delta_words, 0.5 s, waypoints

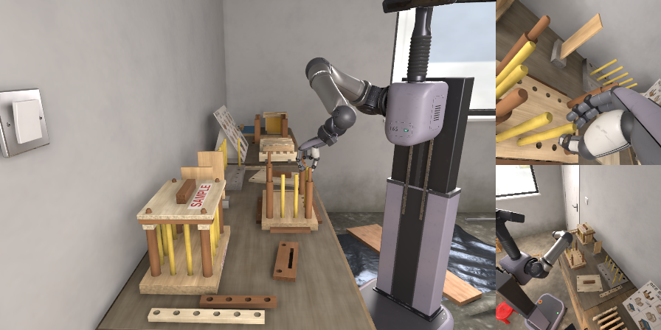R 186 308 994, -2 100 7, -84 -5 54, 16, tips 12 25 105, 20 54 105, 5 54 105, -8 34 55. Base. Camera 483, -1 28 96, 100 2 0

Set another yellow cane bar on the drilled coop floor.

R left 20 up 50 away 30 tipnear 1 open 3t500498500i500502500m500502500r500500500 B500500500
